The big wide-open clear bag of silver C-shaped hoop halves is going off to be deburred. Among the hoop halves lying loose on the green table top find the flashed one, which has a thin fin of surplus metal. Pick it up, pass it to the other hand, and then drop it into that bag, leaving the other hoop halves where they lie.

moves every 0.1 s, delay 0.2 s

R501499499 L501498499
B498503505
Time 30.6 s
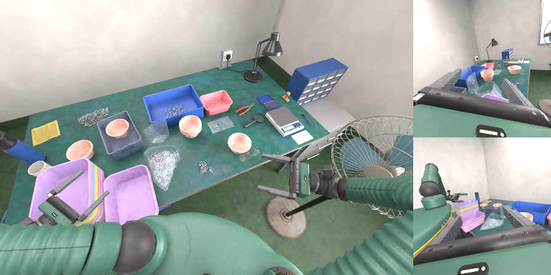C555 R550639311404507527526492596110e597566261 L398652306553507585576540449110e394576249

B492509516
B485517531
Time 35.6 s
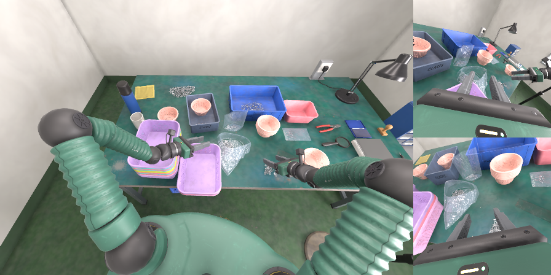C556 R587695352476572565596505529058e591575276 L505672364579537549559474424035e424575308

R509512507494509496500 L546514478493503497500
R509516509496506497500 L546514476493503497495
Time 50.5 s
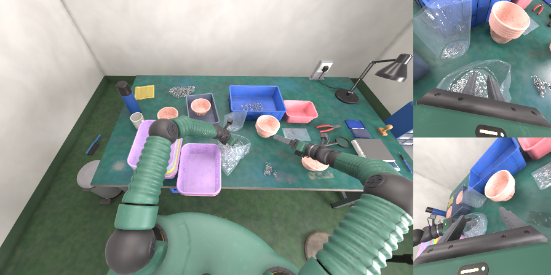C556 R600683375451550572580558514090e605594276 L546713393549580535564494424034e467609330

L492453494e486468492
L492455493500500500527e484472492
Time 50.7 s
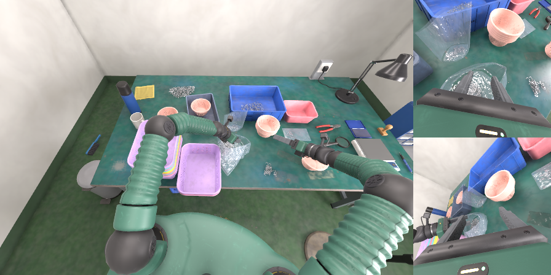C556 R600683375451550572580558514090e605594276 L546706393549580535564494424056e466604329

L493463494e485480494
L495472496e489487496
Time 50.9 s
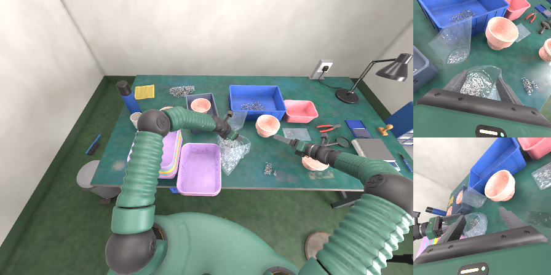C556 R600682375451550572580558514090e605594276 L545698392549580535565494424077e463596327

L497485498e494495498
Le497501500
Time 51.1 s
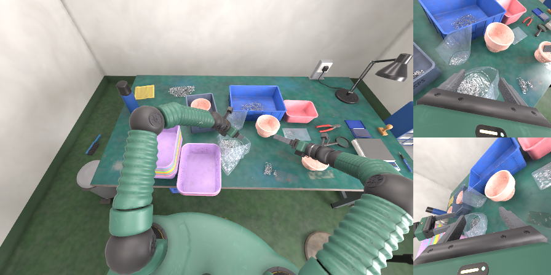C556 R600682375451550572580558514090e605594276 L543689391548580536565495424090e460591326

R499498500
L499498499
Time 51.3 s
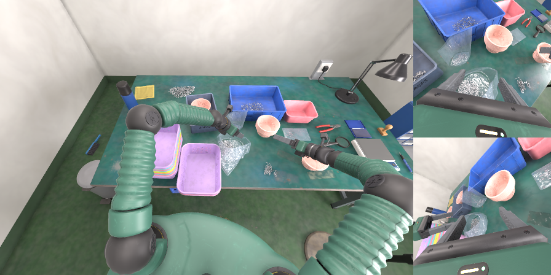C556 R600682375451550572580558514090e605594276 L543687391549580535565494424090e459589325

hold
hold
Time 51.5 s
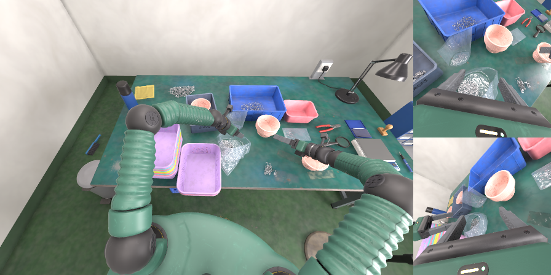C556 R600682375451550572580558514090e605594276 L543687391549580535565494424090e459589325

hold
hold
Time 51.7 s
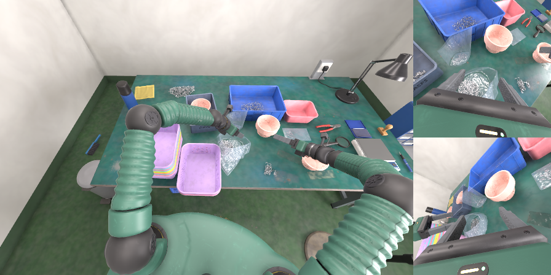C556 R600682376451550572580558514090e605594276 L543686391549580535565494424090e459589325

hold
hold
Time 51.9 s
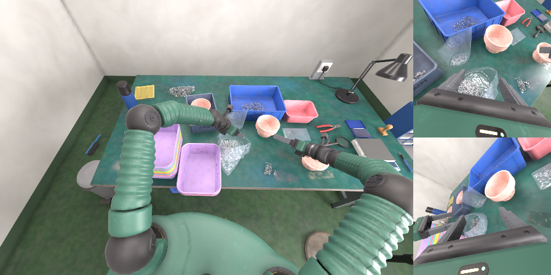C556 R600682376452550572580558514090e605594276 L543686391549580535565494424090e459589325

hold
hold
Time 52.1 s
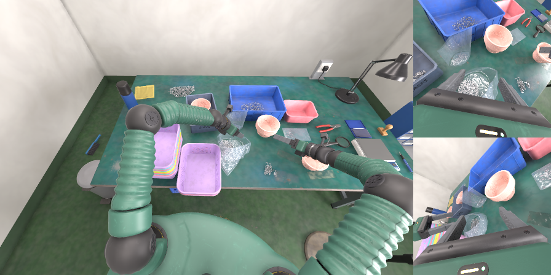C556 R600682375451550572580558514090e605594276 L543686390549580535565494424090e459589325

done
